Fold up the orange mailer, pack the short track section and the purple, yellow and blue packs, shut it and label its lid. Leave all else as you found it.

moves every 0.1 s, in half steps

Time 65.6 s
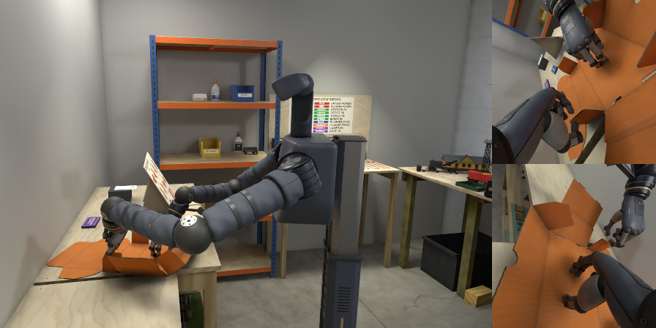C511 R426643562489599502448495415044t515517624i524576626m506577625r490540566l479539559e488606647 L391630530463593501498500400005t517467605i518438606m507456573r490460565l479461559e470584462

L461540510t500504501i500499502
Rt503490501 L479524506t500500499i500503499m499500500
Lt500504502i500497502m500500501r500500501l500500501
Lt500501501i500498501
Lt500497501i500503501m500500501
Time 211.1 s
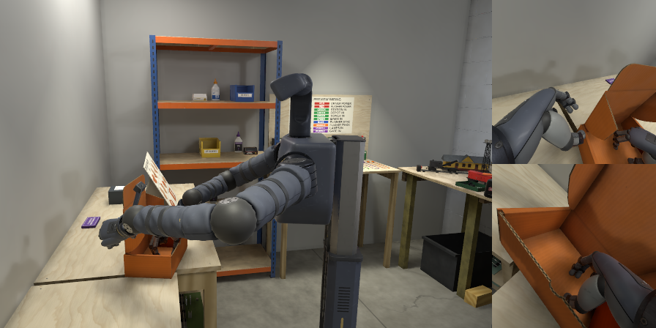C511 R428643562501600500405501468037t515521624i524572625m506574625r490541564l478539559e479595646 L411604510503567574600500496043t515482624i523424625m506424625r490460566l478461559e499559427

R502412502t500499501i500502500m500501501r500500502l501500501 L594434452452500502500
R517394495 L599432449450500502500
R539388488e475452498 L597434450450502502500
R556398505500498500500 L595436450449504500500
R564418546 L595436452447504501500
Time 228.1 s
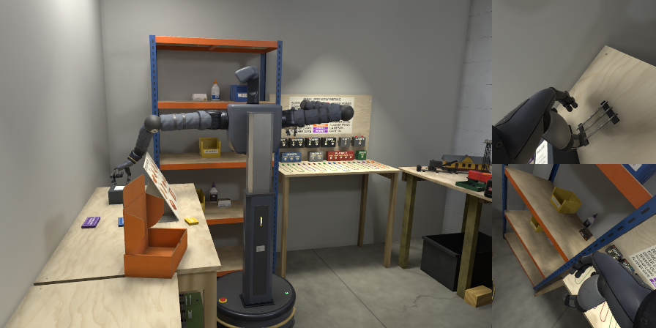C511 R573567867500600500438500578040t515520625i524574625m506575626r490541566l479539560e643526790 L316631768502595469598505521051t515486624i523420625m506420625r490460566l478461559e376541732

hold
hold
hold
L498502502
hold
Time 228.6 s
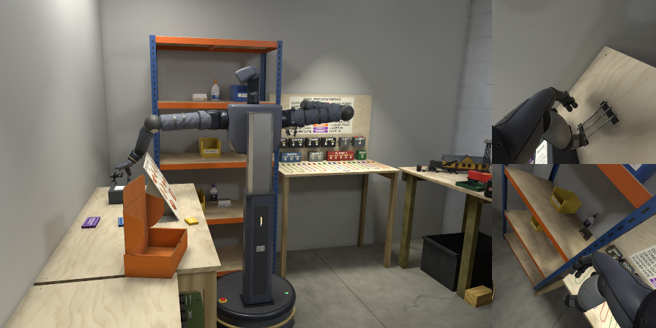C511 R574567867500600500438500578040t515520625i524574625m506575626r490541566l479539560e643526790 L316631769502595469598505521051t515486624i523420625m506420625r490460566l478461559e376541732

L500500502
hold
hold
L504530496500496500500
L506560496500494500500t500498500i500502500m500502500e478492550
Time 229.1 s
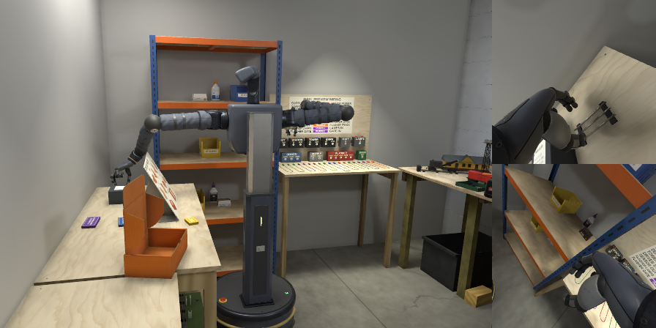C511 R574567867500600500438500578040t515520625i524574625m506575626r490541566l479539560e643526790 L316634769502595469597505522051t515486624i523420625m506420625r490460566l478461559e375541735

L504558498t501495500e478492554
L502542500t500498500m500502500e487500541
L502524500t500496500i500501500
L502512500t500501500
hold
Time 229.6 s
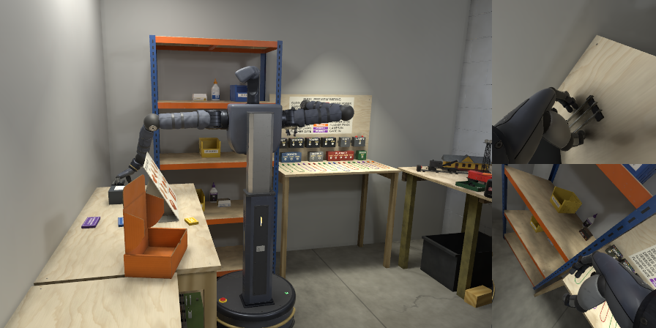C511 R574567867500600500438500578040t515520625i524574625m506575626r490541566l479539560e643526790 L317644769503595469597505524046t514482624i523422625m506422625r490460566l478461559e372540744

Lt501502501
Lt501503501
Lt501497501i500505500m500505500
hold
Lt501496500
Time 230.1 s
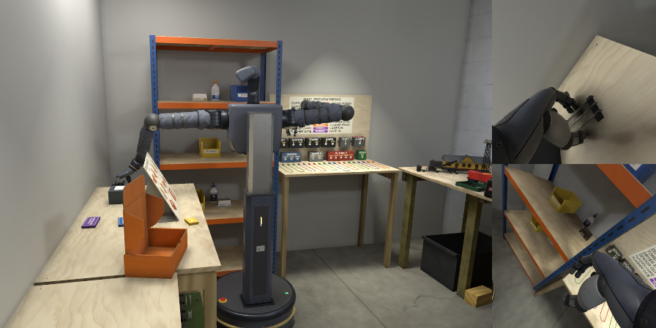C511 R574567867500600500438500578040t515520625i524574625m506575626r490541566l479539560e643526790 L317644769503595469597505524041t514482624i523425625m506425625r490460566l478461559e372540744

Lt501496500i500504500m500505500
L498506496498500500500t501495500i500504500
Lm500504500
Lt501495500i500504500m500505500
Lt501499500i500504500
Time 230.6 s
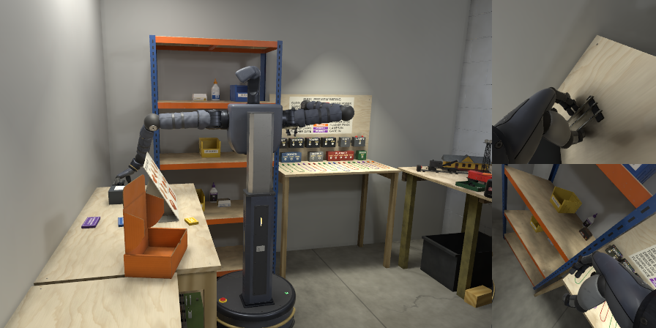C511 R574567867500600500438500578040t515520625i524574625m506575626r490541566l479539560e643526790 L317644769503595469597505524035t514480625i523429625m506431625r490460566l478461559e372540744

Li500504500m500499500
Li500505500
L502506498i500505500
Li500505500
Lt501496500i500502500m500501500
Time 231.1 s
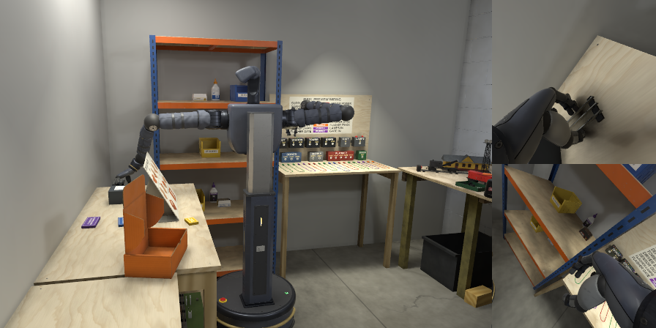C511 R574567867500600500438500578040t515520625i524574625m506575626r490541566l479539560e643526790 L316644769502595469597506524035t514480625i524431626m506429625r490460566l478461559e372540744

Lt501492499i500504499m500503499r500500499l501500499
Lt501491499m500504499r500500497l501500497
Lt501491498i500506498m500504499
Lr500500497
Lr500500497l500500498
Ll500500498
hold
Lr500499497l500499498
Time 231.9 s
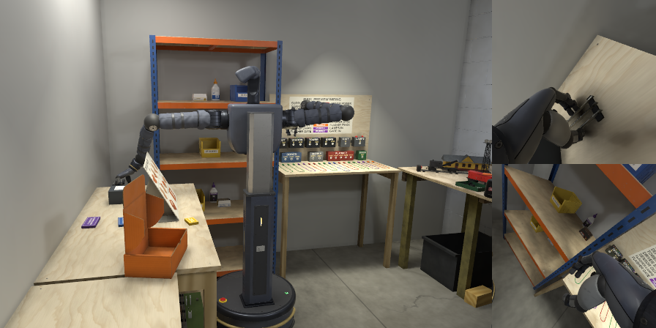C511 R574567867500600500438500578040t515520625i524574625m506575626r490541566l479539560e643526790 L316644769502595469597506524032t514478624i524431625m507431625r490460561l479461555e372540744

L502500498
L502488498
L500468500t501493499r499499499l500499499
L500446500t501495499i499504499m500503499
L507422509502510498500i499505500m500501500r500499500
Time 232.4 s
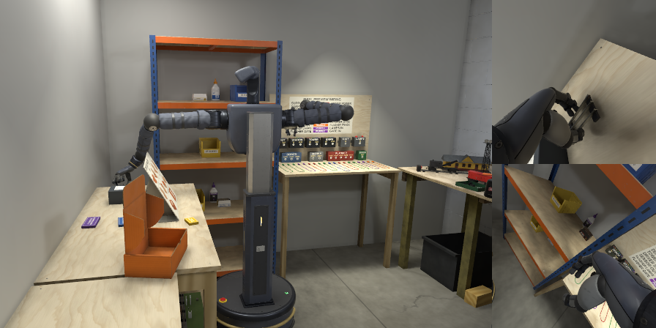C511 R573567867500600500438500578040t515520625i524574625m506575626r490541566l479539560e643526790 L316637769503595469597505524031t514478624i524431625m507433625r490459558l478459553e373539738

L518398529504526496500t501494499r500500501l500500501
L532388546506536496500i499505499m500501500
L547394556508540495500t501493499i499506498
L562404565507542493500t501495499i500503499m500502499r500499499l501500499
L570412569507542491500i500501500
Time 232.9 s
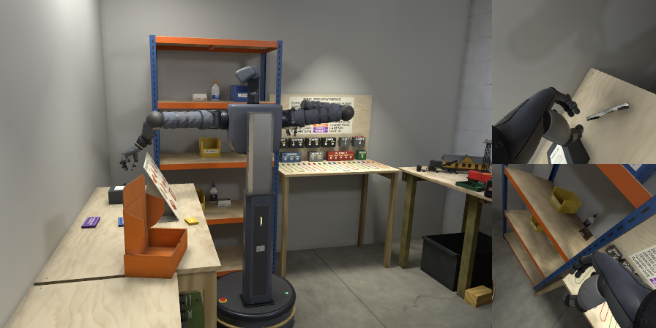C511 R574567867500600500438500578040t515520625i524574625m506575626r490541566l479539560e643526790 L327609781498597474600500492021t516471623i523437624m507434624r490458559l478459554e382535721

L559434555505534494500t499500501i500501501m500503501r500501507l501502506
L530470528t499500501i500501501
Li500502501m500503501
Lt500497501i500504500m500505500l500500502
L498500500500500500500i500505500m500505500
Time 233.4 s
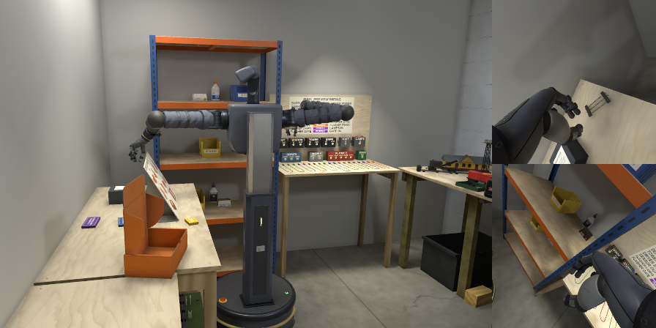C511 R574567867500600500438500578040t515520625i524574625m506575626r490541566l479539560e643526790 L334601789496597477597498477016t515470624i523439625m507438625r490459566l479461560e384535718

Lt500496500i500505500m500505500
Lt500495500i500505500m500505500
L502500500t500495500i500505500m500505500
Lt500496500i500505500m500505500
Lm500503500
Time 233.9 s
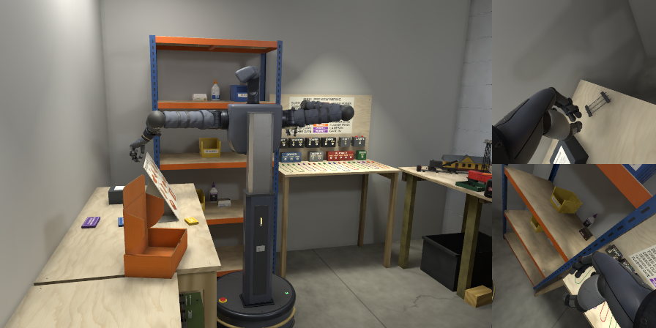C511 R574567867500600500438500578040t515520625i524574625m506575626r490541566l479539560e643526790 L334601789496597477597498477002t515464624i524446626m507446625r490459566l479461560e384535718

L490510505502500500500t500509500i500488500m500488500
L477524514506500500500t500518500i500481500m500479500
L468532523508502499500t500525500i501472500m500472500
L464534525510502497500t500526500i500474500m500475500
L464534523510500497500i500480500m500482500
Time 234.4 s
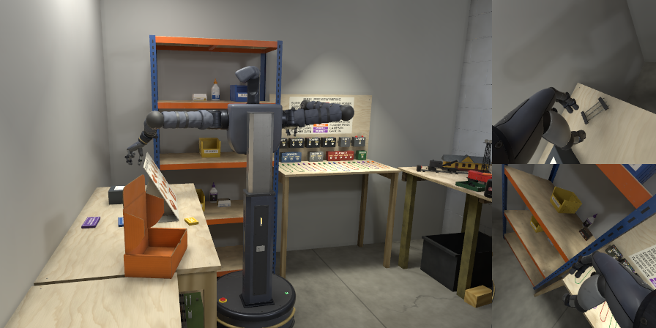C511 R574567867500600500438500578040t515520625i524574625m506575626r490541566l479539560e643526789 L328607793497598482597498476051t515486625i524421626m507420626r490459566l479461560e381535723

L466534521508500499500
L470534521508500499500
L470536521510500499500
L471540518510502499500
L473542516510502499500
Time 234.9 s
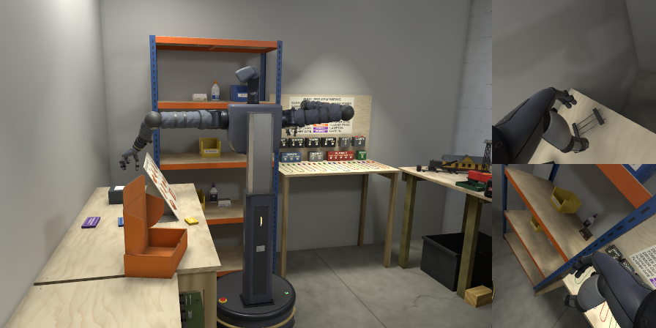C511 R574567867500600500438500578040t515520625i524574625m506575626r490541566l479539560e643526789 L319617799499600490597499476071t515496625i524410626m507410626r490459566l479461560e376537731

L477544514510500499500
L481548512508500499500
L487550509508500499500
L492550505510500499500
L498538500
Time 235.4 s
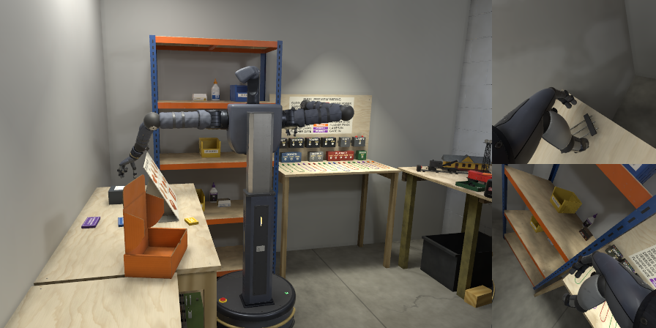C511 R574567867500600500438500578040t515520625i524574625m506575626r490541566l479539560e643526789 L315631802501600499597499475071t515496625i524410626m507410626r490459566l479461560e373538739

L500516498
hold
hold
hold
L500500500
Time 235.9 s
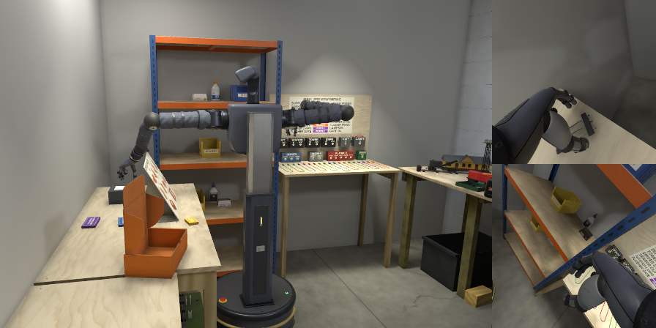C511 R574567867500600500438500578040t515520625i524574625m506575626r490541566l479539560e643526790 L315633802500600500597500475071t515496625i524410626m507410626r490459566l479461560e373538740

L500506500
L500530502502500502500
L502550506t500497500i500503500m500502500
L502550504t500496500i500501500
L500538502t500489500i500504500m500505499r500500498l500499498
